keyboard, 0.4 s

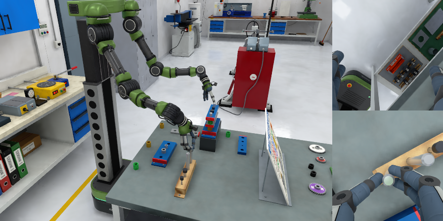R 123 763 1133, 26 94 -23, -67 0 -74, 9, tips 0 -14 146, 12 10 147, -12 14 147. L 327 780 1787, 21 97 -10, 30 -17 -94, 126, tips 0 75 145, 12 -74 147, -12 -74 147. Base. Camera 1760, -1 43 90, 100 1 0

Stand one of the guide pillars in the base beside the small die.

R> r10 x9 thumb 0 3 -2 index 0 -3 -2 middle 0 -4 -1
